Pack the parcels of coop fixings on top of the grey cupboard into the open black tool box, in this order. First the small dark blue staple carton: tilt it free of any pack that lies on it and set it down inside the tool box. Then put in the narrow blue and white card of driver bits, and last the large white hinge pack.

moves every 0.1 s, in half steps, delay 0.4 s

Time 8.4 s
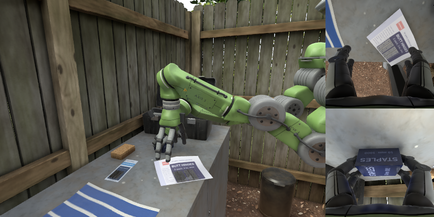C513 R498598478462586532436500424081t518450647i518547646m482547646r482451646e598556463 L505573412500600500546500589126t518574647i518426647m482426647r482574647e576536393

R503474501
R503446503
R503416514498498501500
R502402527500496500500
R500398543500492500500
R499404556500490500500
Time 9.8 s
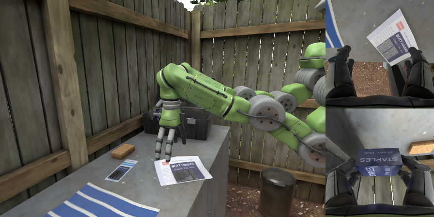C513 R496563500458587527445500416078t518451647i518546646m482546646r482452646e594538475 L505573412500600500546500589126t518574647i518426647m482426647r482574647e576536393

R517498607501490502500
R520496600501490502500
R518498579501492502500
R514496557501494502500
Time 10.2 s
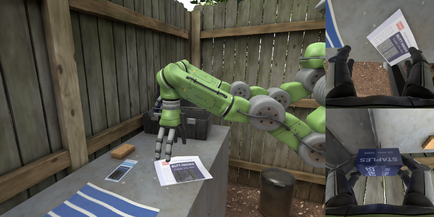C513 R497561520457587524452500412078t518451647i518546646m482546646r482452646e594534489 L505573412500600500546500589126t518574647i518426647m482426647r482574647e576536393

R511496528
hold
R504496499
hold
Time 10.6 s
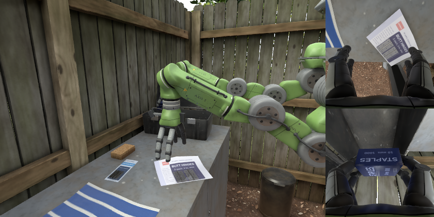C513 R500561543454587520459500409078t518451647i518546646m482546646r482452646e596531500 L506573412500600500546500589126t518574647i518426647m482426647r482574647e576536393

hold
hold
hold
R505496496
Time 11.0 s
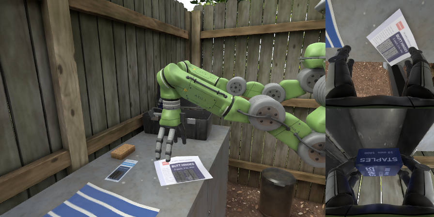C513 R501561547454586520461500408078t518451647i518546646m482546646r482452646e597530503 L506573412500600500546500589126t518574647i518426647m482426647r482574647e576536393

R504496494
hold
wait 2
R504520500
R504546499
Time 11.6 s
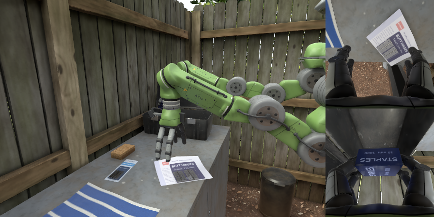C513 R501561547454586520461500408078t518451647i518546646m482546646r482452646e597530503 L506573412500600500546500589126t518574647i518426647m482426647r482574647e576536393

R504572499
R504582499
R506590498
R504586499
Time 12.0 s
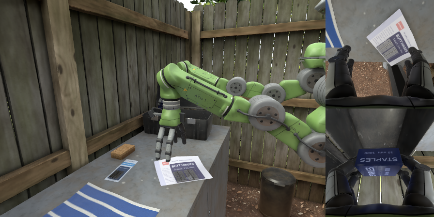C513 R501562547454586520461500408078t518451647i518546646m482546646r482452646e597531502 L506573412500600500546500589126t518574647i518426647m482426647r482574647e576536393

R504578499
R504568499
R504552499
R504536499
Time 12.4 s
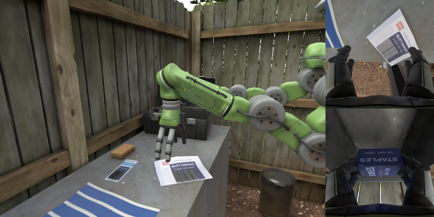C513 R501579546454587520461500408078t518451647i518546646m482546646r482452646e598542502 L505573412500600500546500589126t518574647i518426647m482426647r482574647e576536393

R504516499
R504502500t500520499i500466494m500466494r500537494
Rt500507500i500488500m500488500r500513500
Rt500499500i500501500m500501500r500499500
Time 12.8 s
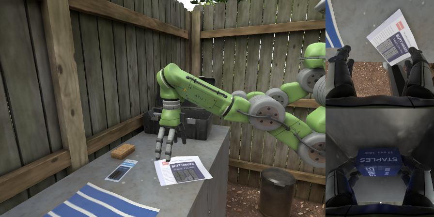C513 R501594546454587520461500408078t518451647i518546646m482546646r482452646e600549501 L506573412500600500546500589126t518574647i518426647m482426647r482574647e576536393

Rt500499500i500501500m500501500r500499500
Rt500498500i500501500m500501500r500499500
Rt500498500i500501500m500501500r500498500
Rt500495500i500506500m500506500r500495500
R504498499t500493500i500510500m500510500r500492500
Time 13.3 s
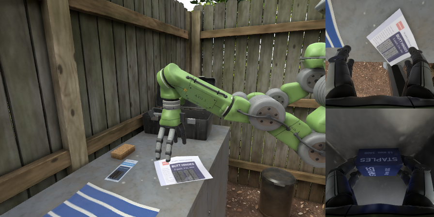C513 R501597547454586520461500408082t518450647i518548646m482548646r482450646e600550501 L506573412500600500546500589126t518574647i518426647m482426647r482574647e576536393

Rt500495500i500508500m500508500r500495500
Rt500498500
Ri500501500m500501500
hold
hold
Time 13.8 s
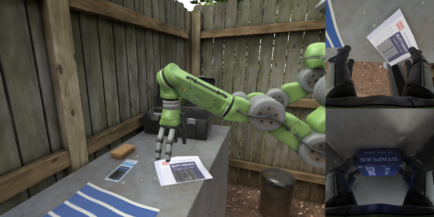C513 R501597547454586520461500408093t518444647i518554647m482554647r482445646e600550501 L506573412500600500546500589126t518574647i518426647m482426647r482574647e576536393

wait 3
R504474499 L484502493500496506500
R506446498 L463508487500492511500
R509422496 L446512483501490514500
R517412493e496480501 L439512481502488516500e468524495
R532406487 L435512478501488519500e473514496
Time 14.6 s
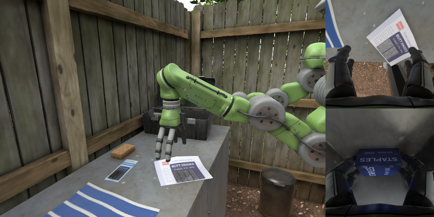C513 R501597546454587520461500408099t518442647i518558647m482558647r482442646e600550501 L505573412500600500545500589126t518574647i518426647m482426647r482574647e576536393

R546406482 L434512481502488521500e473516496
R559410475 L434510481503488523500
R570420470 L436512480502486521500
R585440464500500500500 L434510481502486521500
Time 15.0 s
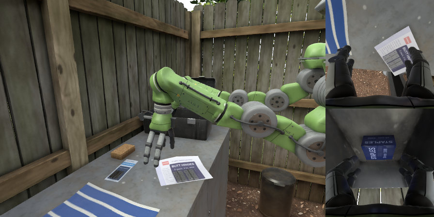C513 R503580546453586520460500408099t518442647i518558647m482558647r482442646e600547501 L493576408490600500538503592126t518574647i518426647m482426647r482574647e570541392

R594464461503498501500 L432512482502488521500
R601486456503498501500 L434512481502488521500
R603496455503500501500 L434512481502488521500
R604502454503500503500 L434512481503488523500
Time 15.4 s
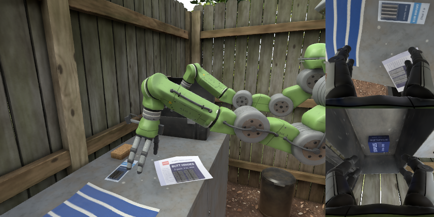C513 R516562540453586520460500408099t518442647i518558647m482558647r482442646e604548499 L478578404478597500528507596126t518574647i518426647m482426647r482574647e565544391

R604502454503498503500 L434512481503486523500
R604504454503498501500 L434512481502486521500
R605504456503500501500 L435512483502488521500
R607504460503502501500 L445510485501490519500
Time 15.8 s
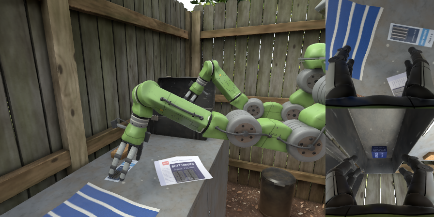C513 R536559531450583523461501408099t518442647i518558647m482558647r482442646e617558493 L463582400466594499519508598126t518574647i518426647m482426647r482574647e558547390

R608504468503504501500 L459506488501492514500
R608506491502510499500 L478502494500496511500
R605510516502516499500e575512477 L493498498500498506500
R599512543499522498500
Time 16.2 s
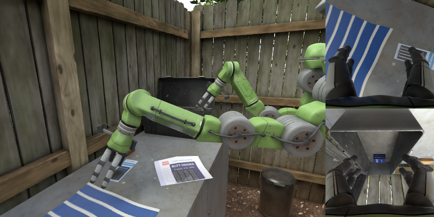C513 R558559521446580525461503408099t518442647i518558647m482558647r482442646e633568485 L449585396454589496508509599126t518574647i518426647m482426647r482574647e553548389

R590514563499528496500
R580514578499530496500
R572514583499530496500
R565514588498530494500
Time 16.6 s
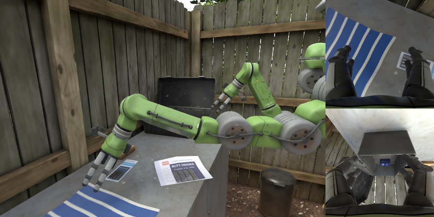C513 R579561520447579531454504411099t518442647i518558647m482558647r482442646e650573479 L445585395450586495505508600126t518574647i518426647m482426647r482574647e551548389

R558512587498530494500
R546508572499524496500
R533506551499518498500
R519504527499510498500
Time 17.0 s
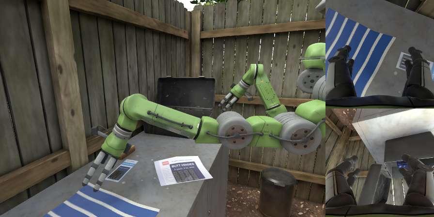C513 R595563536455580540437503423099t518442647i518558647m482558647r482442646e657575479 L444585395450586495505508600126t518574647i518426647m482426647r482574647e551548389

hold
hold
hold
hold
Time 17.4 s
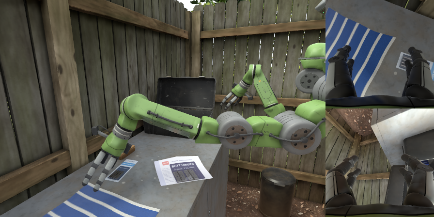C513 R604565550463582544426503433099t518442647i518558647m482558647r482442646e656574484 L445585395449586495505509600126t518574647i518426647m482426647r482574647e551548389

R503500501
R501500502 L504496500
R501500502
hold
hold
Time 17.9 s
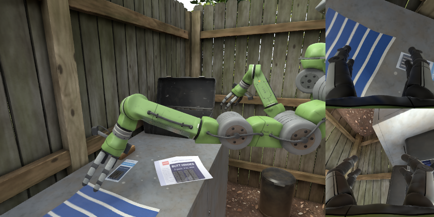C513 R604565550464582545425504433099t518442647i518558647m482558647r482442646e656574485 L445585395449586495505509600126t518574647i518426647m482426647r482574647e551548389

Lt500502499i500498499m500498499r500502499
Lt500509496i500491496m500491496r500509496
L504498499t500518488i500481489m500481489r500519489
Lt500523484i500476485m500476485r500524485
Lt500519485i500480486m500480486r500520486
hold
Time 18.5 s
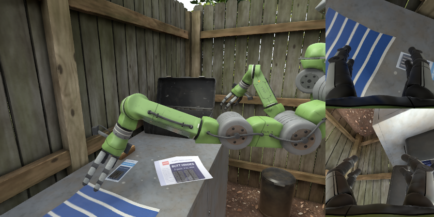C513 R604565550464582545425504433099t518442647i518558647m482558647r482442646e656574485 L445585395449586495505509600126t518574647i518426647m482426647r482574647e551548389

Lt500503497
Lt500500499
hold
L502508499
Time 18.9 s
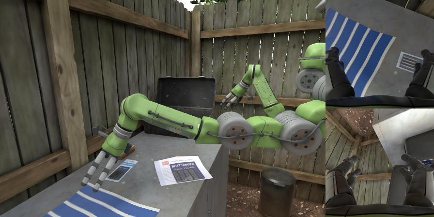C513 R604565550464582545425504433099t518442647i518558647m482558647r482442646e656574485 L445585395449586495505509600126t518598631i518402633m482402633r482598633e551548389

L502524499
L503538501
L503540501
L502538499
L502530499
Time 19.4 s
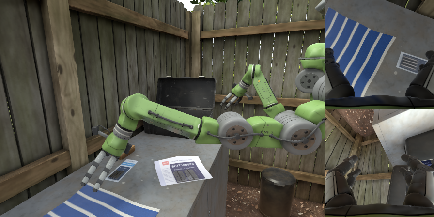C513 R604565550464582545425504433099t518442647i518558647m482558647r482442646e656574485 L445586395449586495505509600126t518601627i518398629m482398629r482602629e551549389

L502522499
L504520500
L504514500
hold
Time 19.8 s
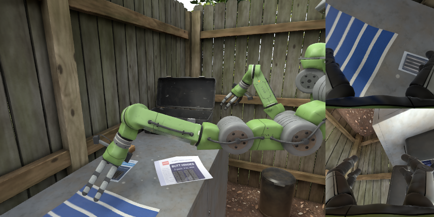C513 R604565550464582545425504433099t518442647i518558647m482558647r482442646e656574485 L445594395450586495505509600126t518601627i518398629m482398629r482602629e552552389

L509500494
L519500484
L528500474498498501500
L536500466498496501500r500498501
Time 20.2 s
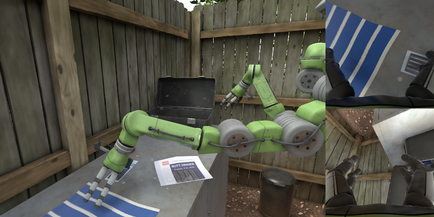C513 R604565550464582545425504433099t518442647i518558647m482558647r482442646e656574485 L445599395449586495505508600126t518601627i518398629m482398629r482603628e553554389

L539500463499494498500
L542500464499494498500
L540500465
L539502463498496501500
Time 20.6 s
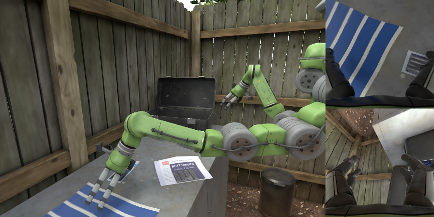C513 R604565551464582545425504433099t518442647i518558647m482558647r482442646e656574485 L448599393449586495504508600126t518601627i518398629m482398629r482604627e556558387

L539502463498494501500
L540502465497494499500r500501499
L536502466497496499500
L530500473499496498500
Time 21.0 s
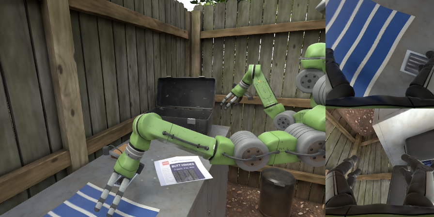C513 R604565550464582545425504433099t518442647i518558647m482558647r482442646e656574485 L456598385450586493501508600126t518601627i518398629m482398629r482601629e562564384

L521488483r500501499
L510466492
L503448497
L502444499
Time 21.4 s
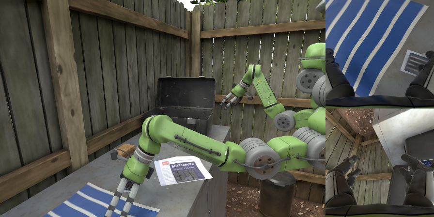C513 R604565551464582545425504433099t518442647i518558647m482558647r482442646e656574485 L463598379449586492497508600126t518601627i518398629m482398629r482601629e569569381

L502458499
L502478499
hold
hold
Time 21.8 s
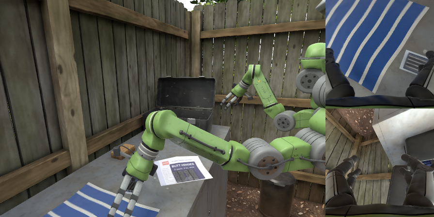C513 R604565550464582545425504433099t518442647i518558647m482558647r482442646e656574485 L466593376450586491496508600126t518601627i518398629m482398629r482601629e569567380

Lr500501499
L503498501t500496504i500504503m500504503r500497503
Lt500488511i500513510m500513510r500488509
Lt500479516i500522515m500522515r500479515
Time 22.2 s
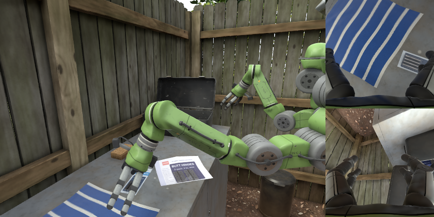C513 R604565550464582545425504433099t518442647i518558647m482558647r482442646e656574485 L466588375450586491496508600126t518601627i518398629m482398629r482601629e568564381

Lt500477515i500524514m500524514r500477514
Li500517509m500517509r500483509
Lt500493504
hold
hold
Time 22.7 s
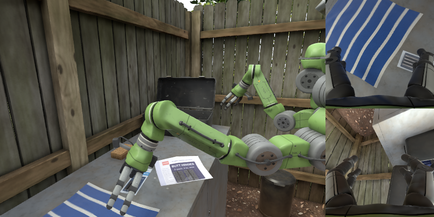C513 R604565550464582545425504433099t518442647i518558647m482558647r482442646e656574485 L466588376450586491496508600126t518585640i518413640m482413640r482587640e568564381

L501488504502494499500t500497500i500504501m500504501r500496501
L502480510503486497500t500492499i500509500m500509500r500491500
L503484518506478493500t500489500i500512500m500512500r500488500
L504496522509470490500t500490500i500511500m500511500r500489500
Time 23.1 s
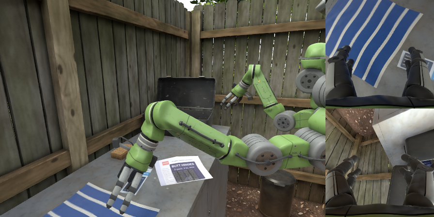C513 R604565550464582545425504433099t518442647i518558647m482558647r482442646e656574485 L466588376450586491496508600126t518574647i518425646m482425646r482575646e568564381

L503500525511466489500t500492500i500511500m500511500r500489500
L504500526513466489500t500494500i500511500m500511500r500488500
L506500526513466490500t500495500i500511500m500511500r500489500
L505500524512466491500t500494500i500511500m500511500r500489500
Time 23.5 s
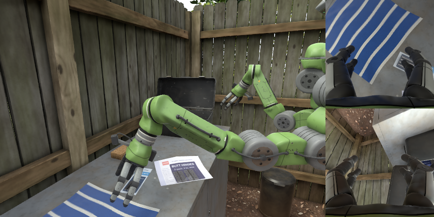C513 R604565550464582545425504433099t518442647i518558647m482558647r482442646e656574485 L466585378455588488484505599112t518564647i518436647m482436647r482563647e566562382

L505500524511466489500t500493500i500511500m500511500r500488500
L504500526513466489500t500492500i500511500m500511500r500488500
L504500526513466489500t500491500i500505500m500505500r500495500
L503500525511466489500t500491500i500505500m500505500r500495500
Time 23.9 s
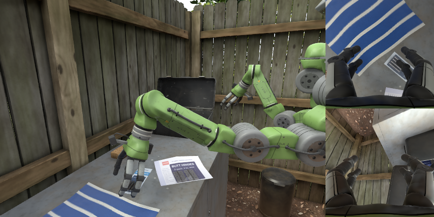C513 R604565551464582545425504433099t518442647i518558647m482558647r482442646e656574485 L467586383465593486460499592091t518556647i518449647m482449647r482550647e561557385

L505500524511466489500t500491500i500504500m500504500
L505500524513466490500t500496500i500501500m500501500r500499500
L505500524513466490500t500494499i500514498m500514498r500487498
L503500525513466490500t500498500i500502500m500502500r500499500
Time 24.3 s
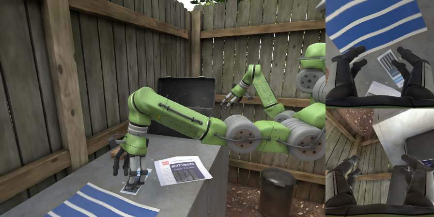C513 R604565551464582545425504433099t518442647i518558647m482558647r482442646e656574485 L468587389477596486438496579070t518545647i518460647m482460647r482539647e556551388

L503500525511466489500t500493499i500508499m500508499r500492499
L504500522511466489500t500499500i500495500m500495500r500505500
L504500522512468491500i500496500m500496500r500504500
L506502521512470491500
